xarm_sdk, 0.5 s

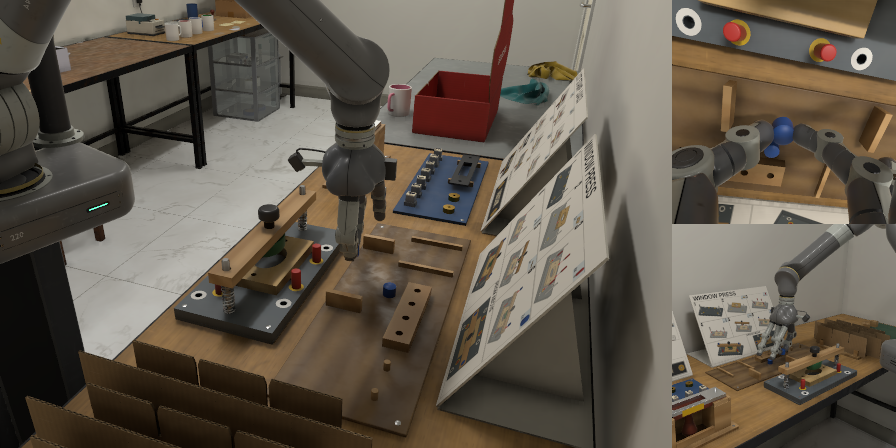R 463 362 894, -1 4 -100, -45 89 4, 15, tips 0 -21 175, 30 105 171, 0 17 177, -30 104 172. Base. Camera 960 -312 1364, -55 69 -46, 78 63 2
arm.set_servo_cartesian([463.4, 361.6, 894.2, 177.4, 0.4, -153.0])
arm.set_gripper_position(86)
arm.move_thumb(0.0, -21.2, 175.2)
arm.move_index(30.3, 105.2, 171.5)
arm.move_middle(0.0, 17.5, 177.4)
arm.move_ring(-30.3, 104.0, 171.8)
base.move(0.0, 0.0, 0.0)

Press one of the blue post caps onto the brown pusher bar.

arm.set_servo_cartesian([350.8, 409.4, 936.2, 177.7, 0.1, -157.9])
arm.set_gripper_position(3)
arm.move_thumb(0.0, -2.9, 167.6)
arm.move_index(30.3, 96.9, 175.3)
arm.move_middle(0.0, -10.1, 164.4)
arm.move_ring(-30.3, 94.8, 176.1)
base.move(-0.1, 0.0, 0.0)
